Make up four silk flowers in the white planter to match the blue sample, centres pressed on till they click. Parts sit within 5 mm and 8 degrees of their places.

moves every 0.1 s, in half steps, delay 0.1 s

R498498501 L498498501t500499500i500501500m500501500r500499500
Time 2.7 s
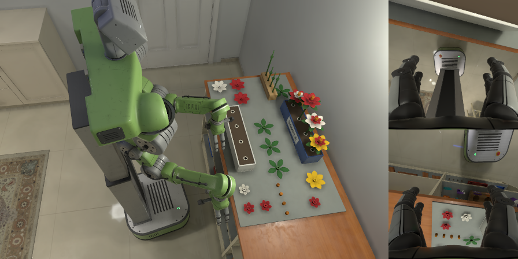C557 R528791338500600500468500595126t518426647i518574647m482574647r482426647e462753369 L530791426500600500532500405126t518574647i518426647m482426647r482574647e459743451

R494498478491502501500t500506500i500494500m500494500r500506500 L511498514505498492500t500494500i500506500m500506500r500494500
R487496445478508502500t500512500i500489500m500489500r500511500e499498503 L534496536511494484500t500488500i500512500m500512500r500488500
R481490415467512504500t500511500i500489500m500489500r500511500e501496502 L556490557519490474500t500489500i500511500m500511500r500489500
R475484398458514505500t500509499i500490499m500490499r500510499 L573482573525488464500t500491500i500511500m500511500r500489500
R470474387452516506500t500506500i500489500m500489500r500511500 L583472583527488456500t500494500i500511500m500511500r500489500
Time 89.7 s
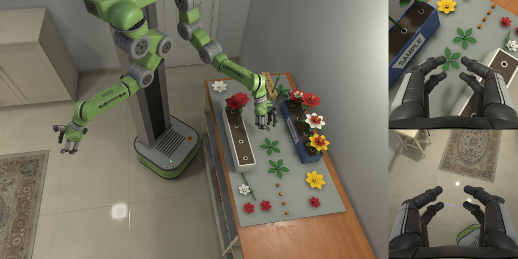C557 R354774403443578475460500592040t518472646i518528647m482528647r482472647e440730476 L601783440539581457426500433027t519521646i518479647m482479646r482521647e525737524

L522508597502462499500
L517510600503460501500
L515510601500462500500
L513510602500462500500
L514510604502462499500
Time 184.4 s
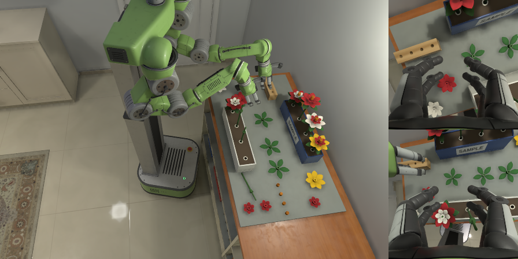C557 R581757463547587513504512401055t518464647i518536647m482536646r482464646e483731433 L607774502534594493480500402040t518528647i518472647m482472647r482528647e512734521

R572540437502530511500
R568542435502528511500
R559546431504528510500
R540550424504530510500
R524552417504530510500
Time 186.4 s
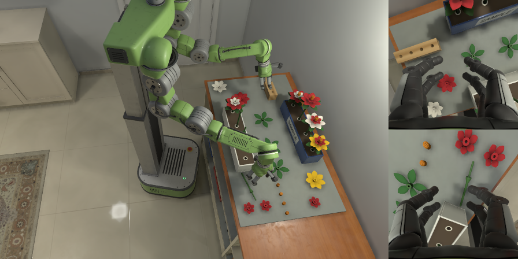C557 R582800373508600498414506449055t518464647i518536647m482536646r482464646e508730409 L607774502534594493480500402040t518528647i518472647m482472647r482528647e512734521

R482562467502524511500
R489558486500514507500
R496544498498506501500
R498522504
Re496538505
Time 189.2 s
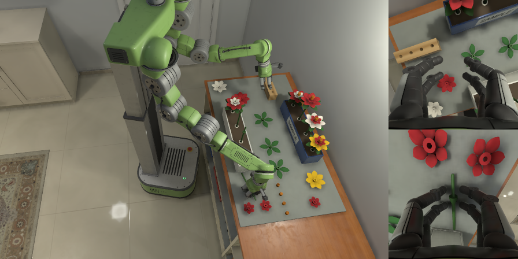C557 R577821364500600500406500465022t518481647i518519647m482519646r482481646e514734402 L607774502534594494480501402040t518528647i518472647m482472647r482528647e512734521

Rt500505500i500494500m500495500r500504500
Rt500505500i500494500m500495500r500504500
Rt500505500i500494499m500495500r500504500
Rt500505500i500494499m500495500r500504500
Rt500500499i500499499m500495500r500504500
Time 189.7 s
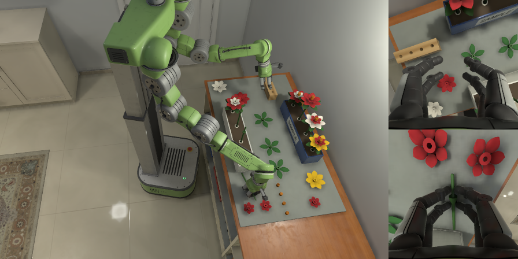C557 R577821364500600500406500465004t518490647i518510647m482512646r482487646e514734402 L607774502534594494480501402040t518528647i518472647m482472647r482528647e512734521

Rt500502499i500498499m500499500r500501500
Rt500505498i500493497m500495498r500505498
Rt500509497i500488495m500490495r500510495
Rt500511496i500484493m500487494r500513494
Ri500485493
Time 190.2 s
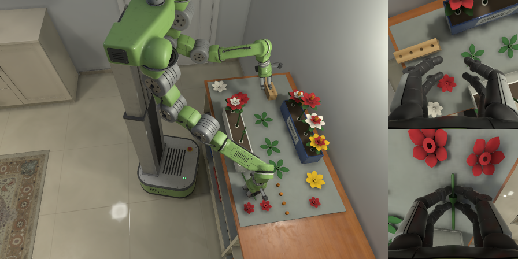C557 R577821364500600500406500465001t518491647i518509647m482509646r482490646e514734402 L607774502534594494480501402040t518528647i518472647m482472647r482528647e512734521

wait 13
R498494501
R498488501
R498478501
R498470501
R497460502m500493496r500506497
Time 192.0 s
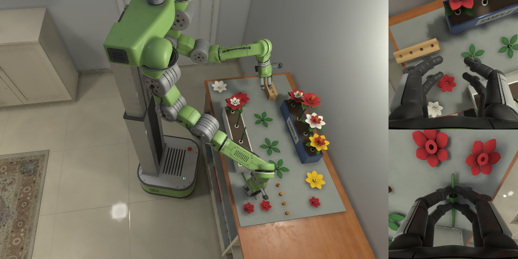C557 R577819364500600500406500465001t518492647i518508647m482506645r482493645e514734403 L607774502534594494480501402040t518528647i518472647m482472647r482528647e512734521

R498452504t500507496i500489495m500491496r500508496
R498446501t500508496
R498454501r500509496
R498474501
hold
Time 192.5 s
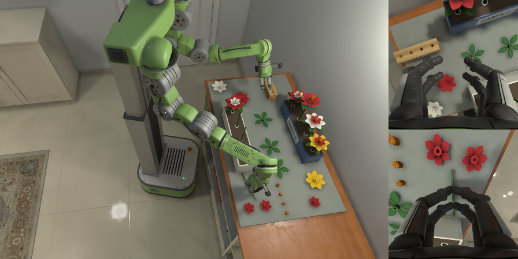C557 R577807364500600499406500465000t518494646i518505645m482505645r482494644e512730404 L606774502534594494480501402040t518528647i518472647m482472647r482528647e512734521

hold
R501508497t500506498i500492497m500494498r500505499
R502518492t500502498i500497498m500498499r500502499e509512492 Le502498499
R503522489t500493500i500507501m500508501r500493501
R503522489t500485500i500517501m500516501r500485501
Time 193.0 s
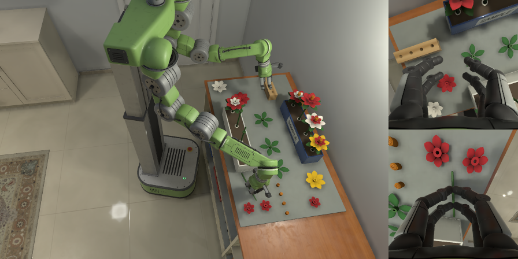C557 R578809363500600500406500465000t518493646i518505645m482506645r482493645e513730403 L607774502534594494480501402040t518528647i518472647m482472647r482528647e512733521

R503522489t500484500i500518501m500517501r500484501
R503524489500498500500t500490500r500489501
R503522489i500506500
R502518492m500502500
R500510496i500500501m500500501
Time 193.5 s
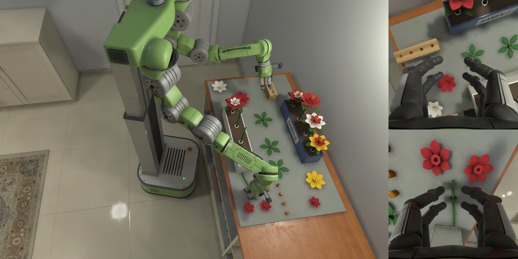C557 R579816360499600500407499464031t518477646i518523646m482523646r482477646e516732400 L607774502534594494480501402040t518528647i518472647m482472647r482528647e512733521

Ri500499500m500499500
R498498501i500499500
hold
Rt500502500i500497500m500497500r500502500
R499504503501500497500i500496499m500497499r500503499
R501512502t500505499i500491498m500492498r500508498
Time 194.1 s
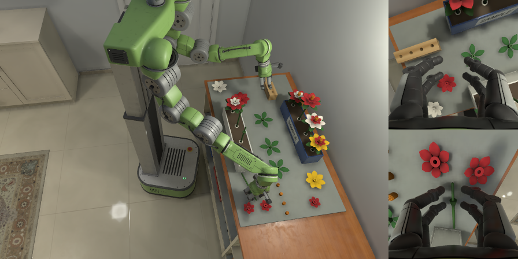C557 R579817359500600500407500464028t518478646i518522647m482522646r482478646e517732399 L606774502534594494480501402040t518528647i518472647m482472647r482528647e512733521

R499516503t500499500i500499500m500499500r500500501
R499512503t500503499i500496499m500496499r500504499
R498512504t500500501i500503501m500503501r500498501
R498508501i500503501
Rt500499501
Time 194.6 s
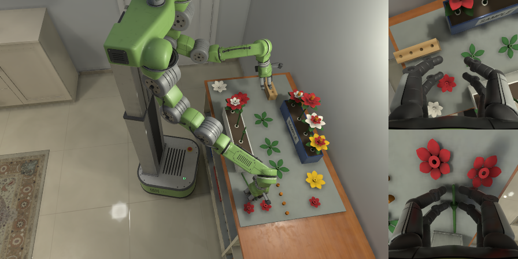C557 R580821360501600500407501464021t518481646i518517646m482517645r482482646e517733399 L607774502534594494480501402040t518528647i518472647m482472647r482528647e512733521

R498500501
R498500501
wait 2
Rt500505500i500495500m500496500r500504500
hold
Rt500505500i500495500m500496500r500504500
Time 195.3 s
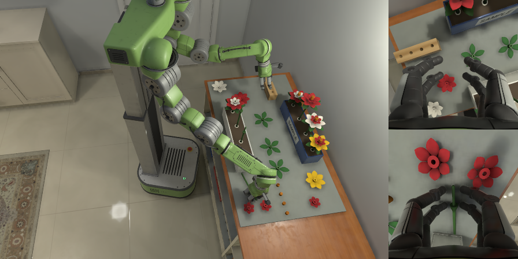C557 R580822360501600500407501464023t518481647i518520647m482520646r482481646e517733399 L607774502534594494480501402040t518528647i518472647m482472647r482528647e512733521

Rt500505500i500494500m500496500r500505500
Rt500505500m500496500
Rt500505500i500494500m500501500r500500501
Rt500505500i500494500m500501500r500499500
Rt500505500i500494500
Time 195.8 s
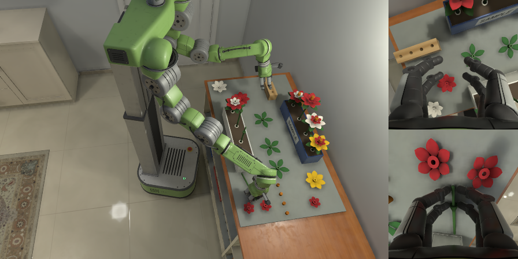C557 R580822360501600500407501464007t518489647i518513647m482516647r482485647e517733399 L606774502534594494480501402040t518528647i518472647m482472647r482528647e512733521

Rt500505500i500493500
Rt500502499i500495498m500496499r500505499
Rt500505497i500490495m500491497r500510497
Ri500489495m500491497
Rt500506497i500490495
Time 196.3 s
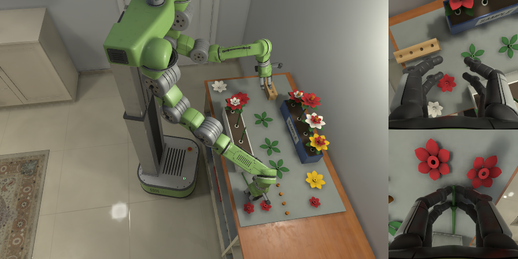C557 R580821360501600500407501464002t518492647i518510647m482516646r482486647e517733399 L606774502534594494480501402040t518528647i518472647m482472647r482528647e512733521

hold
hold
Ri500491496
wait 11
R498496501
R498492501
R498490501
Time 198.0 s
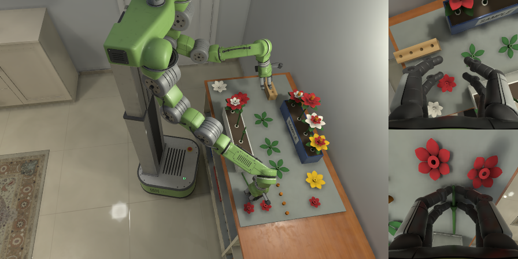C557 R580821360501600500407501464001t518493647i518510647m482515646r482486647e517733399 L607774502534594494480501402040t518528647i518472647m482472647r482528647e512733521

R497488502e499504503 Le503498501
R497486502
R498488504
hold
hold
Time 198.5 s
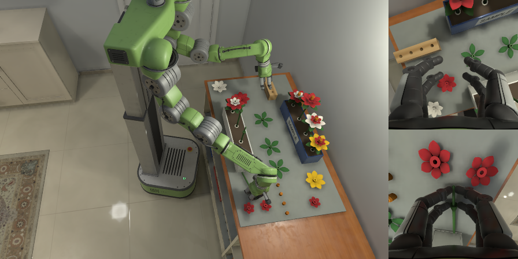C557 R580819360501600500407501464001t518493646i518510647m482515646r482486647e516733399 L606774502534594494480501402040t518528647i518472647m482472647r482528647e511733521

R498498501
hold
R498488501
R498472501
R498450501
R497428502
R500416496499498498500
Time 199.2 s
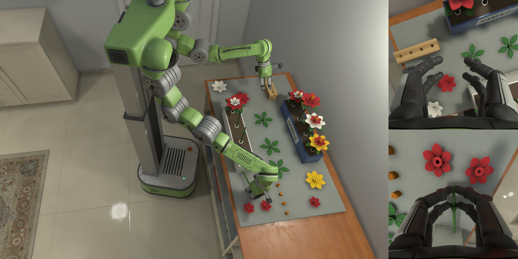C557 R580813360501600500407501464001t518493646i518510647m482515646r482486647e516732400 L607774502534594494480501402040t518528647i518472647m482472647r482528647e511733521

R506420482499492494500
R511436465498486485500
R518456449495480477500
R519470444496476474500
R521472447495474473500
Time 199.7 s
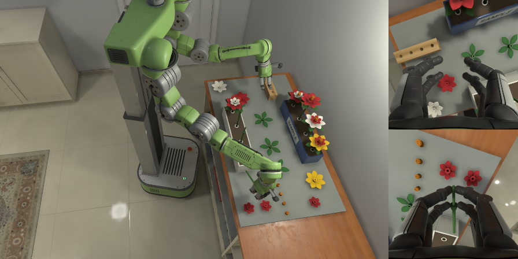C557 R583796353512599498411509455001t518493646i518510647m482515646r482486647e512727398 L607774502534594493480500402040t518528647i518472647m482472647r482528647e512733521

R518474456494474471500
R516474472494476471500
R510474489494476471500
R507474507493476469500
R504476526494474471500
